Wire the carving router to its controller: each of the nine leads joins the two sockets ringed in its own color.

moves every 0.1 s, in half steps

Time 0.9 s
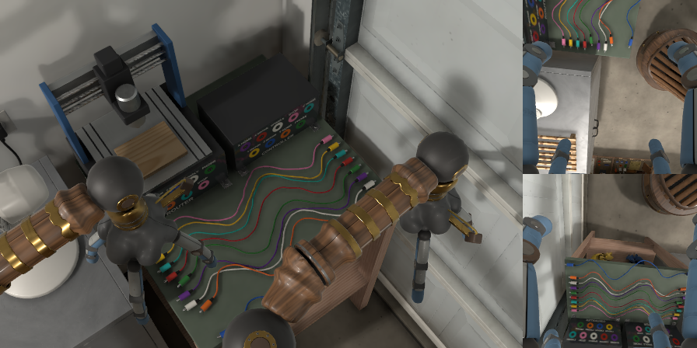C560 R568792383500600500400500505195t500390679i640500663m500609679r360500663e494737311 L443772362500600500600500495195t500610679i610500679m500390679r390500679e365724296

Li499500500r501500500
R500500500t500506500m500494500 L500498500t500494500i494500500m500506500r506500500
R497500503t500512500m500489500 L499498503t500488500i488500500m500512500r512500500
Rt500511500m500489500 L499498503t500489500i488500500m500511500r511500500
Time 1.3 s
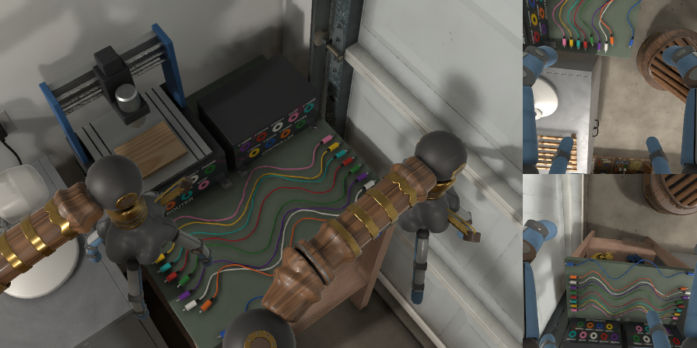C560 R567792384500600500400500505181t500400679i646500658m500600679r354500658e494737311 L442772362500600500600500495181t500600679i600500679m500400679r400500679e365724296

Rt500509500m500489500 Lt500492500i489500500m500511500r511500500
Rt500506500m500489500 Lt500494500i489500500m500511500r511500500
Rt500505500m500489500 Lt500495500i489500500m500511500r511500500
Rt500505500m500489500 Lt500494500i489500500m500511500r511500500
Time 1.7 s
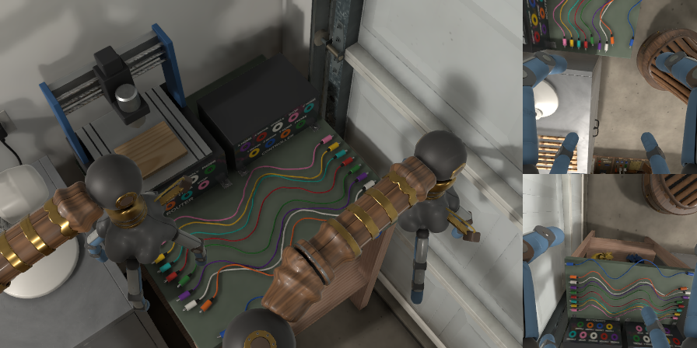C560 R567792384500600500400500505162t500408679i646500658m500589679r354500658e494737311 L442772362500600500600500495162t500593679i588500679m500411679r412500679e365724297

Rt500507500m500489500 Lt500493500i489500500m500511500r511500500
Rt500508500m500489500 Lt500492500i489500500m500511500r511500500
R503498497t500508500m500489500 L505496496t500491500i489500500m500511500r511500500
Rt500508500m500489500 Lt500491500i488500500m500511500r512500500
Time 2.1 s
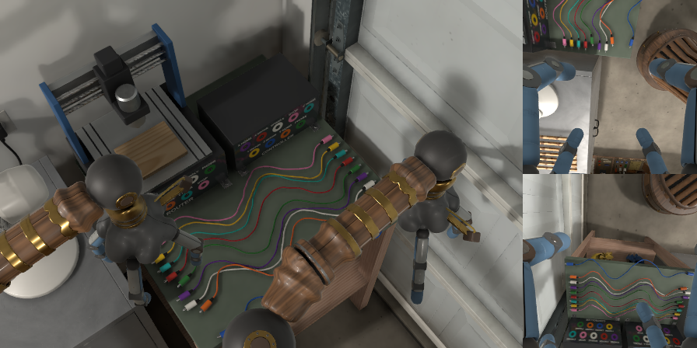C560 R567792384500600500400500505136t500418679i646500658m500574679r354500658e494737311 L442772362500600500600500495135t500581679i573500679m500427679r427500679e365724297

Rt500508500m500488500 Lt500491500i488500500m500512500r512500500
R503498497t500508500m500488500 Lt500491500i488500500m500512500r512500500
Rt500508500m500488500 Lt500491500i488500500m500512500r512500500
Rt500508500m500488500 Lt500489500i488500500m500512500r512500500
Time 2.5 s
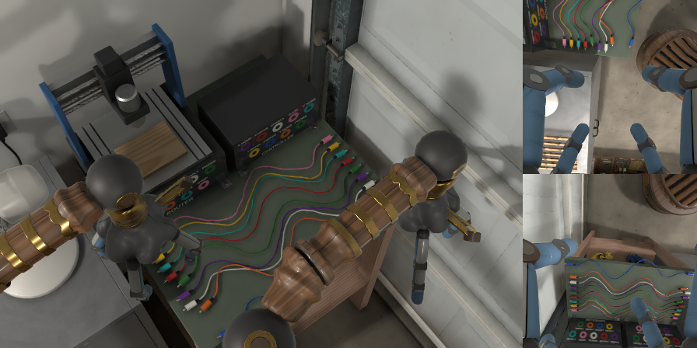C560 R567792384500600500400500505111t500429679i646500658m500559679r354500658e494737311 L442772362500600500600500495109t500570679i558500679m500441679r441500679e365724297

R504494498t500511500m500487500 L503494497t500488500i487500500m500513500r512500500
R504484498t500512500m500487498e502488504 L503484497t500488500i487500500m500513500r513500500e501488502
R503472497t500512499m500487492e502474504 L503470497t500487500i488500500m500513500r512500500e499474503
R503462497t500513499m500488488e502464504 L503460497t500487500i494500500m500506500r506500500e500464504
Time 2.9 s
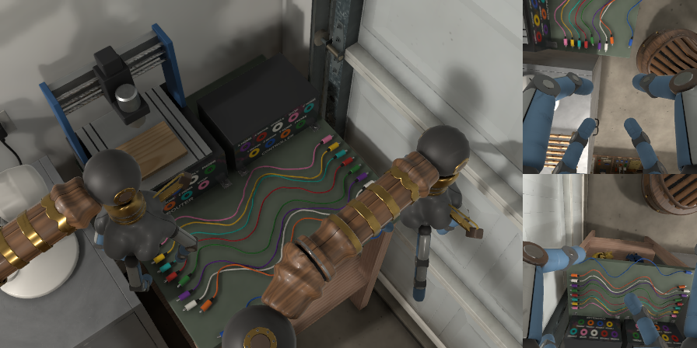C560 R567787384500600500400500505079t500443679i646500658m500542674r354500658e495734311 L443768362500600500600500495077t500553679i543500679m500456679r456500679e365720296

R503454497t500512500m500489487e502460504 L501452497t500487500i496500500m500505500r505500500e502462504
R501446497t500511496m500488491e503458503 L501446497t500497499i495500499m500505499r505500499e502460504
R501452497t500511491m500489496e503460503 L503452497t500493497i487500495m500514495r514500495e502460504
R501458497t500511488m500490498e502462504 L504458498t500487495i479500491m500521491r521500491e502462505
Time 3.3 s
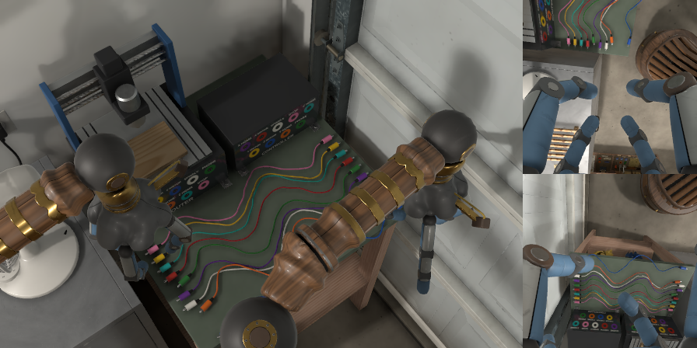C560 R567777384500600500400500505049t500459672i646500658m500528663r354500658e495724311 L442757362500600500600500495056t500542677i533500676m500467676r467500676e365711296

R503460497t500512489m500489500e502464504 L504458498t500497501i504500501m500496501r496500501e501464506
R504458498t500511493m500495500e502462504 L503456497t500504502i508500503m500491503r491500503e500462504
R503458497t500508497m500495500e502460504 L503458497t500504503i513500505m500487505r487500505e499462503
R501458497t500505499m500495499e502460504 L503458497e500462504
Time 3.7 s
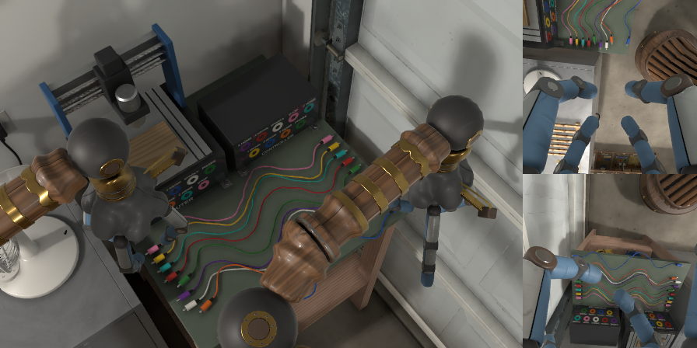C560 R567768384500600500400500505028t500472663i646500658m500520663r354500658e495715311 L442748362500600500600500495061t500542679i539500678m500461678r461500678e365702296

R501456497t500504500e502460504 L501454497e502460504
R503456497t500504500e502462504 L501454497e502460504
R503456497t500506500m500499500e502462504 L503456497e502462504
R503460497t500506500e502464504 L503460497e500464504
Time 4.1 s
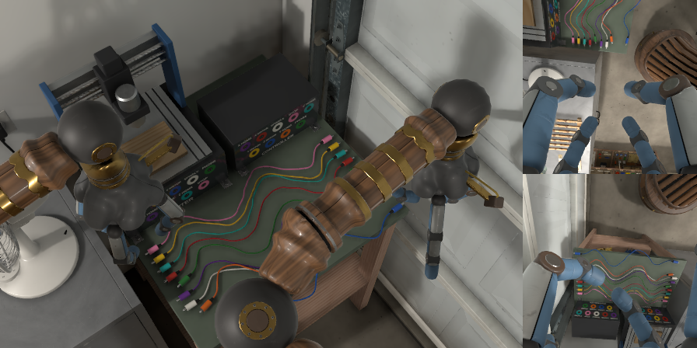C560 R567758384500600500400500505019t500478663i646500658m500517663r354500658e495706311 L442739362500600500600500495061t500541679i540500679m500460679r460500679e365692296

R503460497t500505500e502462504 L503458497e500464504
R504458498t500501499m500498499e502460504 L503456497e501462506
R504460498t500501500m500500501e502462504 L503458497e500462504
R503468497t500502500m500501500e500466504 L503468497e500466504
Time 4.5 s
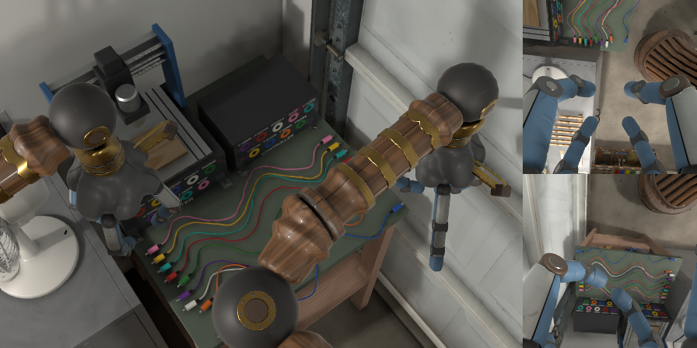C560 R567750384500600500400500505015t500481663i646500658m500516663r354500658e495697311 L442730362500600500600500495061t500541679i540500679m500460679r460500679e365683296

R503480497e500480504 L504482498e500480504
R501492497 Le500496504
hold
L501496497
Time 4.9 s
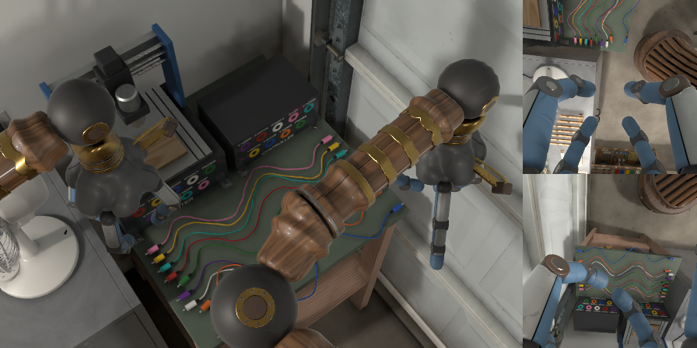C560 R567749384500600500400500505014t500483663i646500658m500517663r354500658e494694311 L442729362500600500600500495061t500541679i540500679m500460679r460500679e365680296

hold
hold
L505496496
R505498496 B500500501
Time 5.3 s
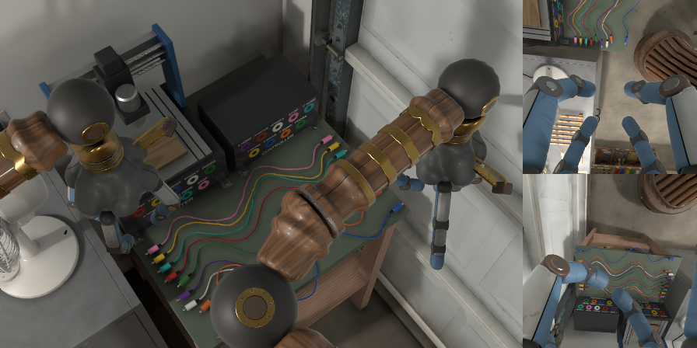C560 R567748384500600500400500505014t500483663i646500658m500517663r354500658e494694311 L442729362500600500600500495061t500541679i540500679m500460679r460500679e365680296

R507498495 L504498500 B500499502
R508498494500502500500 L505498502500502500500 B500498504
R510498493 L509498500 B501497505
R511498491500502500500 L510498502500502500500 B501497506
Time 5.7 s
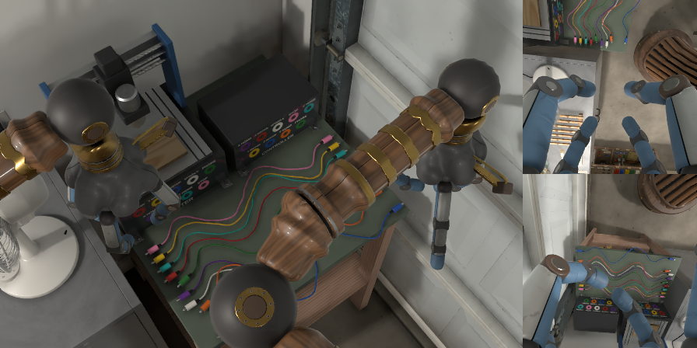C560 R567748384500600500400500505014t500483663i646500658m500517663r354500658e494694311 L442729362500600500600500495061t500541679i540500679m500460679r460500679e365680296

R511498491500504500500 L511498504500504500500 B501496507
R513500490500504500500 L511498504500504500500 B500495509
R515498489500504500500 L511496504501504502500 B501494511
R516498486500504500500 L513496505501504502500 B501494512
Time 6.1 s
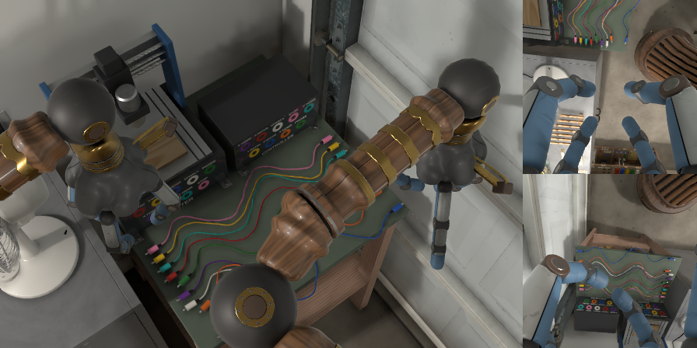C560 R567748384500600500400500505014t500483663i646500658m500517663r354500658e494694311 L442729362500600500600500495061t500541679i540500679m500460679r460500679e367680294

R518498486500506500500 L515498509500506500500 B501494513
R520500487500506500500 L516500511502506499500 B501493513
R520498485500506500500 L516498511502506499500 B501492515
R523498483500506500500 L518496512500506500500 B502492516
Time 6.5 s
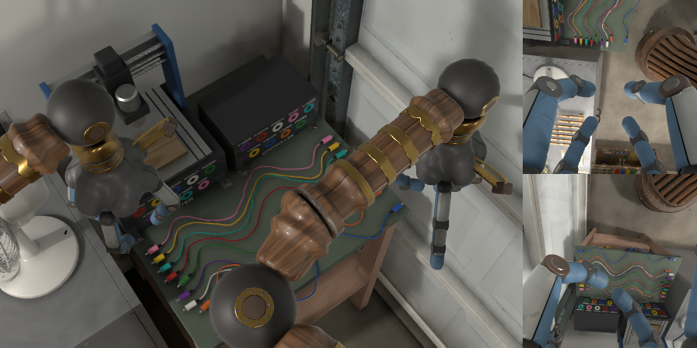C560 R567748384500600500400500505014t500483663i646500658m500517663r354500658e494694311 L442729362500600500600500495061t500541679i540500679m500460679r460500679e369681292

R525498482500506500500 L520496511500506500500 B502492517
R525500482500508500500 L521498513500508500500 B502491518
R524500481500508500500e504496505 L520500515500508500500 B501490519
R526498480500508500500 L520498515500508500500 B502490520
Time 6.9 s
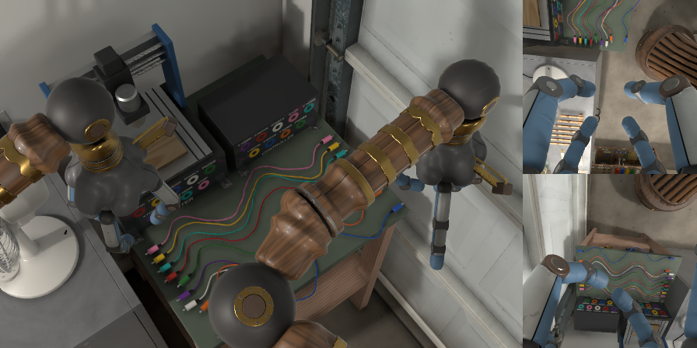C560 R567749384500600500400500505014t500483663i646500658m500517663r354500658e494693311 L442729362500600499600500495061t500541679i540500679m500460679r460500679e372681290

R528496479500508500500 L524496514503508501500 B502490520
R528498479500508500500 L522498514503508501500 B502489521
R528500479500508500500 L522498516500508500500 B502489522
R530500478500510500500 L525498517500508500500 B502488523
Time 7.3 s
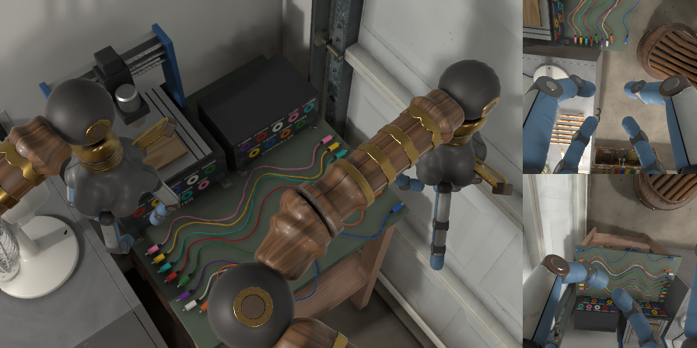C560 R567748383500600500400500505014t500483663i646500658m500517663r354500658e494693311 L442729362500600500600500495061t500541679i540500679m500460679r460500679e375681286

R530500478500510500500 L525498517500510500500 B502488523
R532498477500508500500 L525498517500510500500 B502488523
R532498477498508501500 L526498519502510499500 B502488524
R532498477498510501500 L524498520502508499500 B502488524
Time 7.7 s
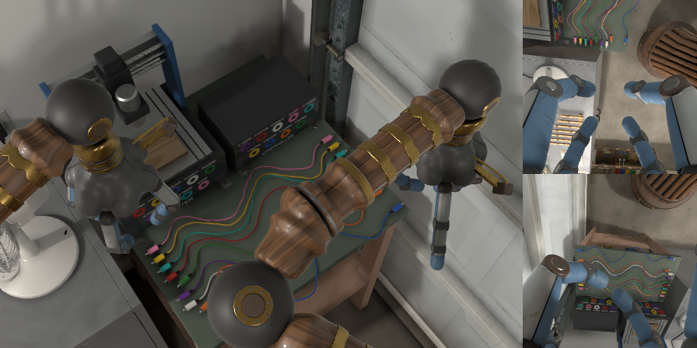C560 R567748383500600500400500505014t500483663i646500658m500517663r354500658e494693312 L442729362500600500600500495061t500541679i540500679m500460679r460500679e379682283

R532498477500510500500 L525498517500510500500e517498528 B502488524
R532500477500510500500 L525498517501510502500 B503488524
R533500477499510498500 L526498519501510502500 B503487525
R533500477499510498500e505498507 L527498521500510500500 B502487525
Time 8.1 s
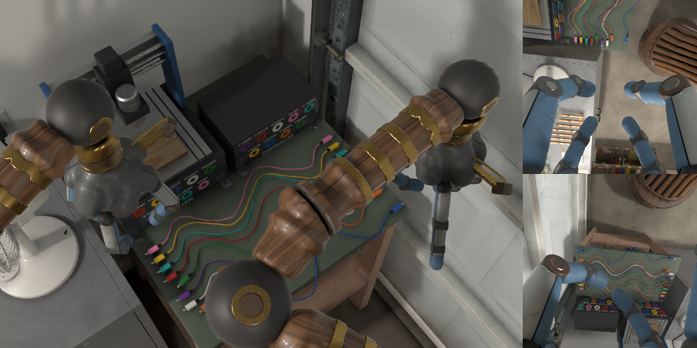C560 R567748384500600500400500505014t500483663i646500658m500517663r354500658e493693312 L442729362500600500600500495061t500541679i540500679m500460679r460500679e383681280

R532500477500510500500 L527498521500510500500 B502487525
R532498477500510500500 L525496517502508499500 B502488524
R532498477500510500500 L525498517502508499500 B502488524
R532498477500508500500 L523498518500510500500 B502488523
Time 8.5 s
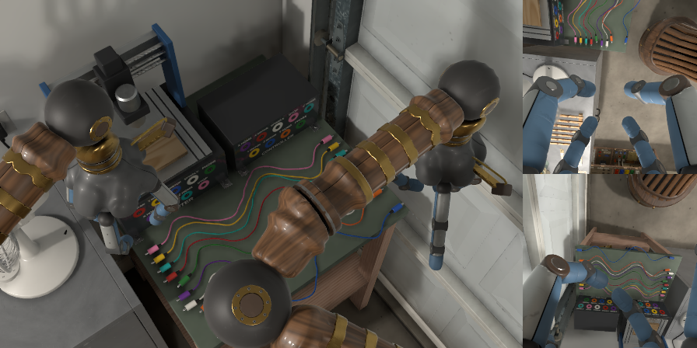C560 R567748383500600501400500505014t500483663i646500658m500517663r354500658e493692312 L442729362500600500600500495061t500541679i540500679m500460679r460500679e388682276

R532498477500508500500 L525498517500510500500 B503488523
R531500482497508499500 L526498519501508502500 B502489523
R529500481497510499500 L524498520501508502500 B502489522
R528500479500510500500 L522498516500508500500 B502489521
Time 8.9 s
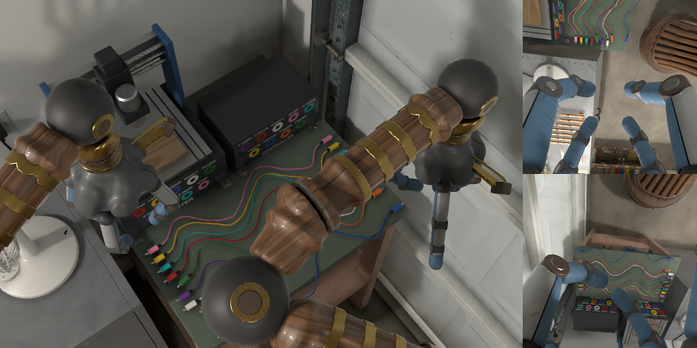C560 R567748383500600500400500505014t500483663i646500658m500517663r354500658e492691313 L442729362500600500600500495061t500541679i540500679m500460679r460500679e392682274

R528498479500508500500 L524498514500508500500e510502524 B502489521
R527500482500508500500 L522498514500508500500e512498523 B502490521
R528500483500508500500 L522498514502508499500 B502490520
R526500484500506500500 L520500515502508499500 B502490518
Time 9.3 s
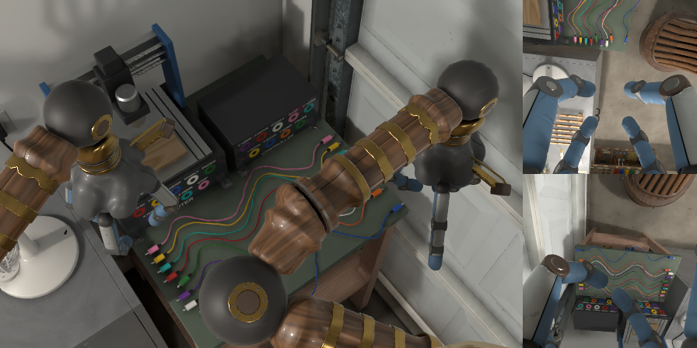C560 R566748383500600500400500505014t500483663i646500658m500517663r354500658e492691313 L442729362500600500600500495061t500541679i540500679m500460679r460500679e395682271

R524498485500506500500 L520498515500508500500 B501491517
R524500485500506500500 L519498513500506500500 B501492516
R522500486500506500500 L518498512501506502500 B501492516
R520498485500506500500 L515498509501506502500 B502493515
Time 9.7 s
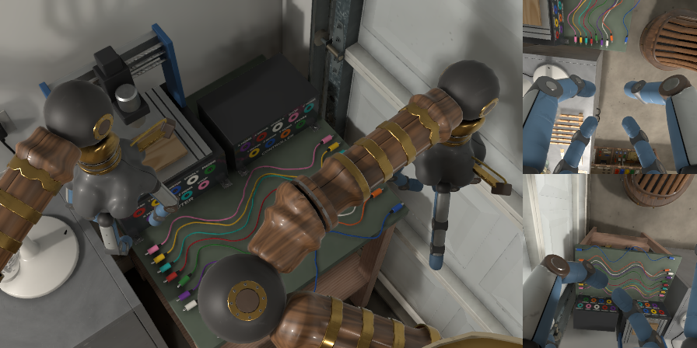C560 R566748384500600501400500505014t500483663i646500658m500517663r354500658e491691313 L442729361500600500600500495061t500541679i540500679m500460679r460500679e399682270

R519498487499506498500 L516498511500504500500 B501493513
R517500488497504499500 L514498511500504500500 B501494512
R516500491498504501500 L515498509500504500500 B501494511
R516500491500504500500 L514498507500504500500 B501495509
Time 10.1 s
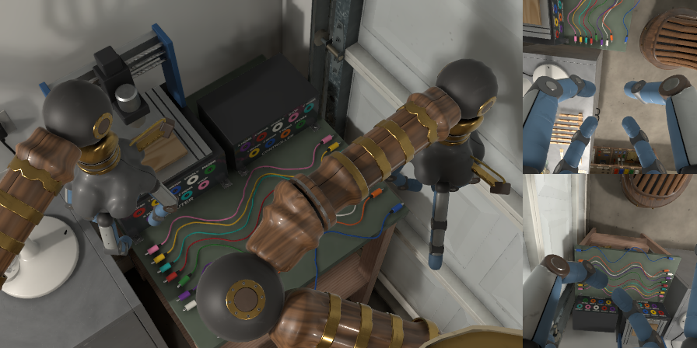C560 R566748384500600500400500505014t500483663i646500658m500517663r354500658e491690314 L442729362500600500600500496061t500541679i540500679m500460679r460500679e401683269

R514500492500504500500 L511498506500504500500 B501496508
R513498494 L511498504 B501497507
R509498496500502500500 L508498503501502502500 B500497506
R508500494 B500498504
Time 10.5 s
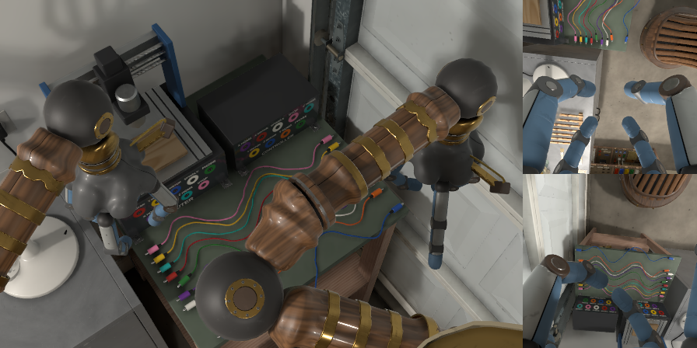C560 R566748384500600500400500505014t500483663i646500658m500517663r354500658e491690314 L442729361500600500600500495061t500541679i540500679m500460679r460500679e402683268

L507498501 B500499503
hold
hold
hold
R495498498505516482500 L508530508510520487500
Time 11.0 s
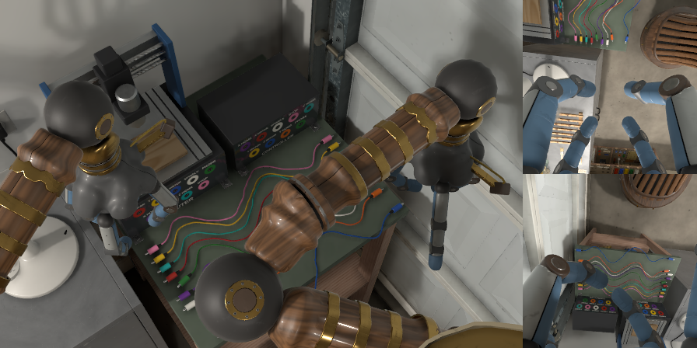C560 R566748383500600500400500504014t500483663i646500658m500517663r354500658e490690314 L441729361500600500600500496061t500541679i540500679m500460679r460500679e403683268

R486498498511530465500 L511562515517538475500
R473498494515534459500 L506576515521546469500
R474498496515534459500 L507576516523546468500e467620484
R479500498515536459500 L511576515524546470500e475620483
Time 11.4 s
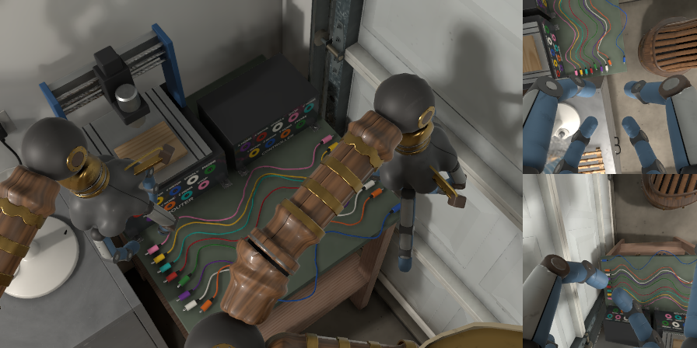C560 R562748383530595506408527530014t500483663i646500658m500517663r354500658e484716301 L444744365522597511592483463061t500541679i540500679m500460679r460500679e395705264

R486502498515536460500 L518578516524546470500
R487504499516534462500 L522582514523546472500
R483506501515532465500 L521584513524546474500e503616497
R478512499519530468500 L517588510524546476500
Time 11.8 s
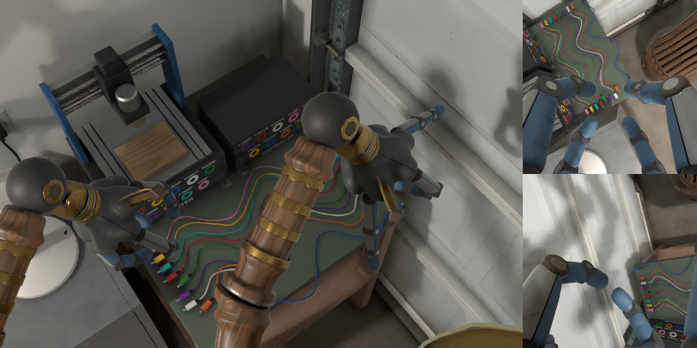C560 R559748383558582505431546556014t500483663i646500658m500517663r354500658e486742296 L448762369547587514567475431061t500541679i540500679m500460679r460500679e393732262

R475516498523526472500 L517590508526544480500
R472524495526522480500 L518594507527542486500
R470532496531518486500e521562464 L517594510526542491500e524580509
R467542495537512495500e521550443 L515594513526542499500e524560516
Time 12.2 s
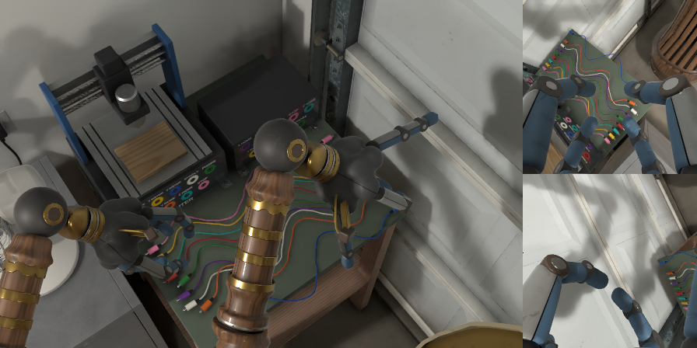C560 R552753383572569509451542576014t500483663i646500658m500517663r354500658e491761290 L451782371562577512537484409061t500541679i540500679m500460679r460500679e397754262

R462550493541506499500e532566440 L512592517527538508500e525550517
R458558494545500504500e551592442 L508592523530536513500e523542518
R456564493547496508500e565602445 L505592531530534519500e521532519
R456568493548494509500e575604447 L500590535531530526500e518526516
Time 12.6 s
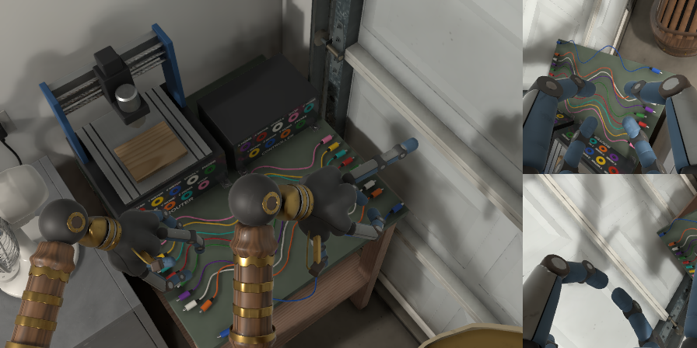C560 R542765382572563530452513587014t500483663i646500658m500517663r354500658e502781276 L452803376559580512510507401061t500541679i540500679m500460679r460500679e402764265

R455570498547492512500 L497590538533528531500e514522511
R457568501541492515500 L494590540535526535500e514522507
R458568503535490515500 L493582538532524534500e513522505
R461568511525488517500 L497548523520514522500
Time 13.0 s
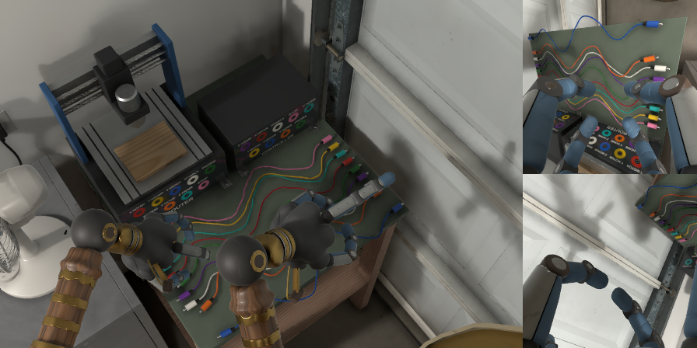C560 R531780383564554554447481583014t500483663i646500657m500517663r354500657e522802268 L451823385544587521485531406061t500541679i540500679m500460679r460500679e405769267

R465564520514488518500
R469558529502486519500
R472558536491482519500
R479556546478480520500 L503498501
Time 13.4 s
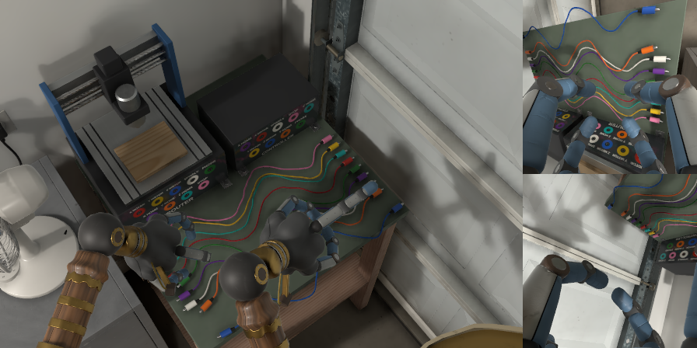C560 R523794390551559562442470576014t500483663i646500657m500517663r354500657e529809268 L450825386541588523482533407061t500541679i540500679m500460679r460500679e405770267

R482552554468480521500
R485550559461478521500e427446543
R486548563458476523500 L502498499
R488546567455476522500
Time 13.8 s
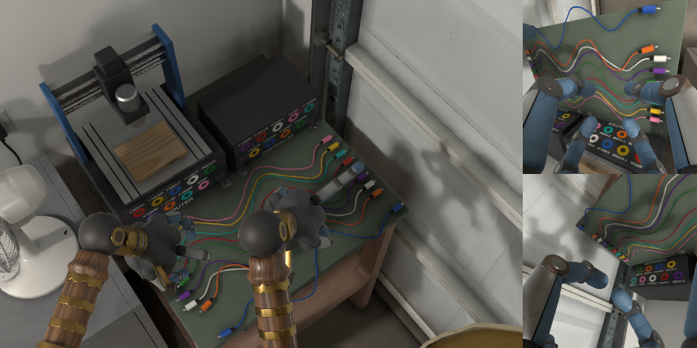C560 R518807402532581549435481573014t500483663i646500657m500517663r354500657e516799278 L450825386541588524482533407061t500541679i540500679m500460679r460500679e405769267

R489546568453476523500
R489548570453474523500
R489548570453474523500
R490548568453476523500e468428645
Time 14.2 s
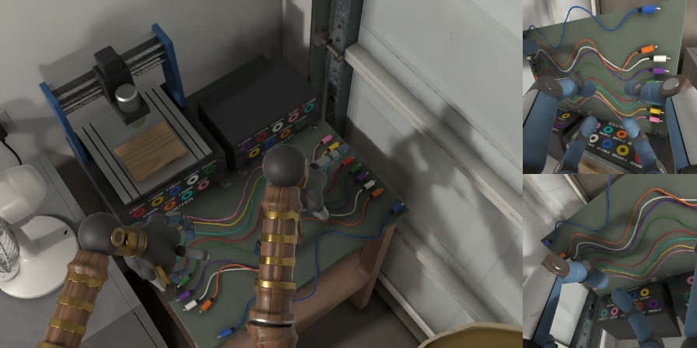C560 R514819416511597520424495565014t500483663i646500657m500517663r354500657e503785303 L450825386541588524482533407061t500541679i540500679m500460679r460500679e405769267

R491542565457478521500e484434643
R494524542473486514500
R502504514
R503494501500498504500
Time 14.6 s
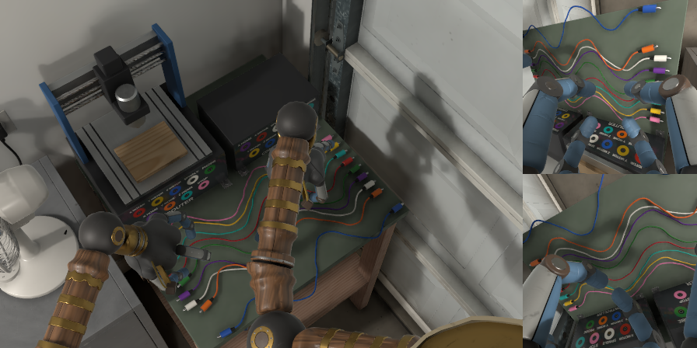C560 R512826424501600499418501557014t500483663i646500657m500517663r354500657e502776322 L450825387541588523482533407061t500541679i540500679m500460679r460500679e405770266

R504494498
hold
hold
hold
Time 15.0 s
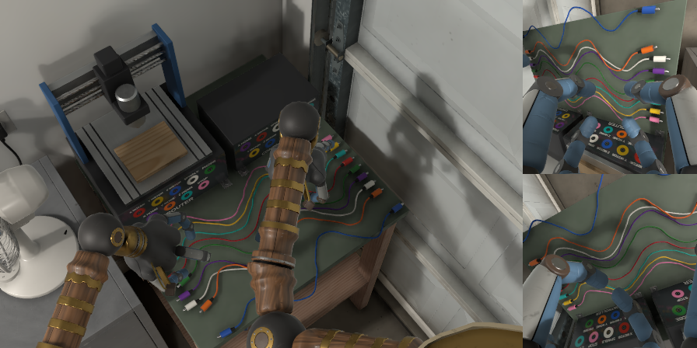C560 R512825424500600500418500557014t500483663i646500657m500517663r354500657e502776322 L450825386541588524482533407061t500541679i540500679m500460679r460500679e405770266

L503500501
R503498501
hold
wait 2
R504498500
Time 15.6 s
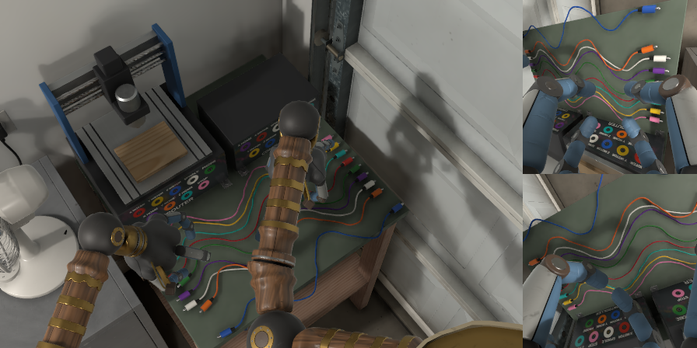C560 R512826424500600500418500557014t500483663i646500657m500517663r354500657e502776323 L450825386541588523482533407061t500541679i540500679m500460679r460500679e405770267

R507498501502500499500
R509496505
R511496506504502498500
R515494509504504500500e510512509
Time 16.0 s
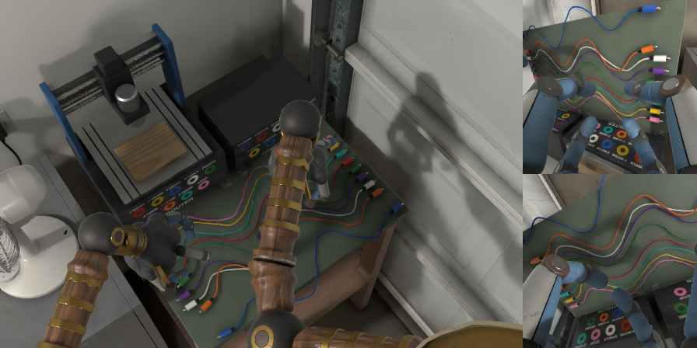C560 R513825425501600501418500557014t500483663i646500657m500517663r354500657e502777323 L450825386541588523482533407061t500541679i540500679m500460679r460500679e405770267

R516494511504504500500e514516511
R519494513506504499500e515516513
R522492514508506499500e516518511
R525490517508506499500e516520512
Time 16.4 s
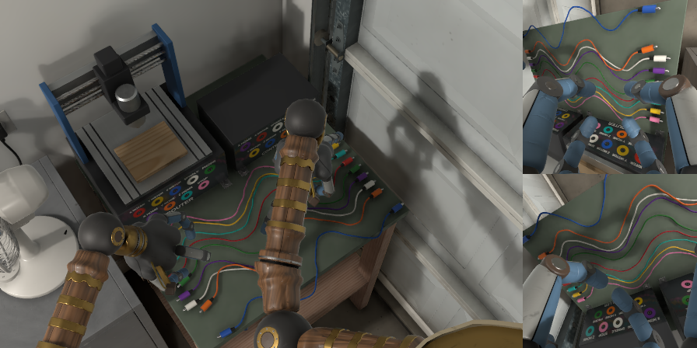C560 R516824429501600506420497560014t500483663i646500657m500517663r354500657e505781324 L450825386541588523482533407061t500541679i540500679m500460679r460500679e405769267

R526488519508506499500e520522515
R526486519511506500500e522524514
R528486518511506500500e525528511
R526484519513506499500e526530515
